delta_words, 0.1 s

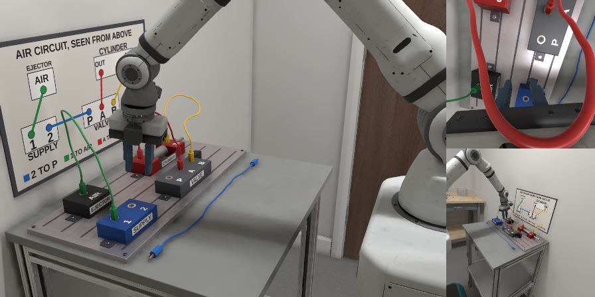R -185 388 866, -10 99 13, 98 12 -15, 32. Base. Camera 495, 0 37 93, 100 1 0

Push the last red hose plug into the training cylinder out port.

R right 15 up 4 near 32 tipnear 10 cw 3 tipleft 1 B500500500
